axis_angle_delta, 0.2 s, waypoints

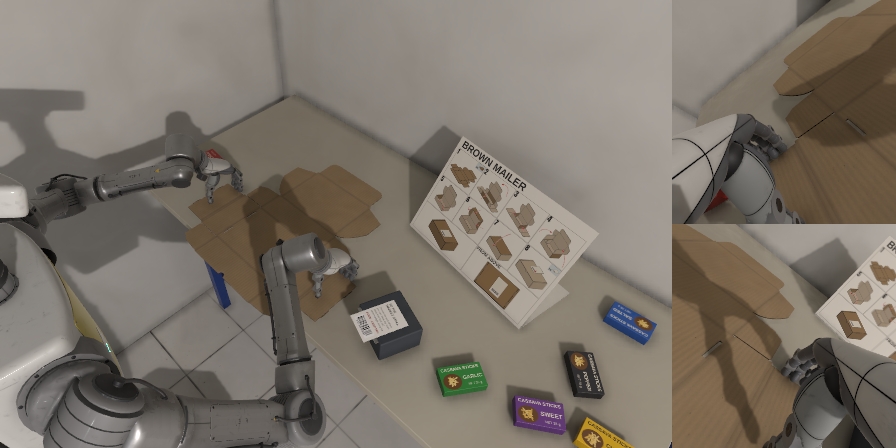R 642 -63 872, -9 0 -100, 99 9 -9, 84, tips 10 1 134, 25 101 135, 6 102 135, -11 102 131. L 606 412 871, -9 -1 -100, -99 -9 9, 83, tips 11 -1 134, 25 -101 135, 6 -100 135, -11 -102 131. Base. Camera 192 -644 1890, 43 53 -73, 77 -64 -1

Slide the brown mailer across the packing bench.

right position: -5.3 -1.3 -0.1; rotation: -0.36 0.47 -0.81 1.5; gripper: 8.4; thumb: -0.1 0.1 0.1; index: 0.0 0.0 0.1; middle: 0.1 -0.1 0.1; ring: 0.0 0.0 0.0
left position: -5.8 -1.3 -0.1; rotation: -0.10 0.42 -0.90 1.8; gripper: 8.3; thumb: 0.0 0.0 0.0; index: 0.0 0.0 0.0; middle: 0.0 -0.1 0.0; ring: 0.0 -0.1 0.0
base: 0.0 0.0 0.0
